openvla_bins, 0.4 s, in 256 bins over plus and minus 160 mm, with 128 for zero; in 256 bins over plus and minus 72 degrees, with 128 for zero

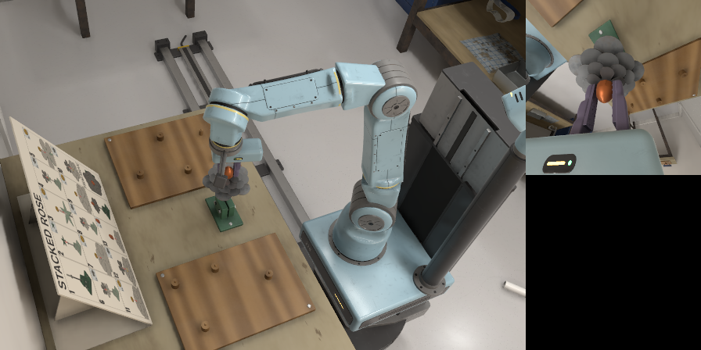R -87 -8 1275, -10 61 79, -98 5 -17, 21. Camera 1166, 11 -60 -79

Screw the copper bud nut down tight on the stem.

130 123 132 120 176 191 44
